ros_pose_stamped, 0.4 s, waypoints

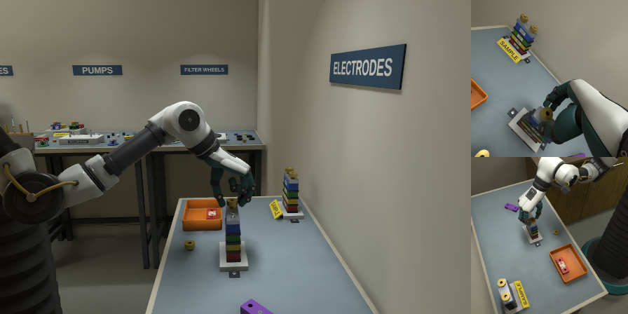R 538 -374 138, 0 -1 -100, 98 -21 0, 28, tips 15 25 124, 24 68 126, 6 68 126, -10 41 63, -22 40 56. Base. Camera 196 -998 432, 48 84 -26, 87 -49 0
pose: {position: {x: 0.5383, y: -0.3736, z: 0.1381}, orientation: {x: 0.778, y: 0.628, z: -0.002, w: 0.003}}
gripper: {position: 0.0285}
thumb: {thumb_x: 0.0151, thumb_y: 0.0247, thumb_z: 0.1241}
index: {index_x: 0.0239, index_y: 0.0682, index_z: 0.1255}
middle: {middle_x: 0.0058, middle_y: 0.0682, middle_z: 0.1256}
ring: {ring_x: -0.0098, ring_y: 0.0407, ring_z: 0.0628}
little: {little_x: -0.0220, little_y: 0.0399, little_z: 0.0560}
base: {forward: 0.0000, left: 0.0000, turn_left: 0.000}

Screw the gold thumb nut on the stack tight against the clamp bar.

pose: {position: {x: 0.5377, y: -0.3735, z: 0.1393}, orientation: {x: 0.454, y: 0.891, z: -0.002, w: -0.002}}
gripper: {position: 0.0282}
thumb: {thumb_x: 0.0156, thumb_y: 0.0247, thumb_z: 0.1240}
index: {index_x: 0.0239, index_y: 0.0683, index_z: 0.1255}
middle: {middle_x: 0.0058, middle_y: 0.0683, middle_z: 0.1255}
ring: {ring_x: -0.0098, ring_y: 0.0408, ring_z: 0.0656}
little: {little_x: -0.0217, little_y: 0.0395, little_z: 0.0590}
base: {forward: 0.0000, left: -0.0001, turn_left: 0.000}
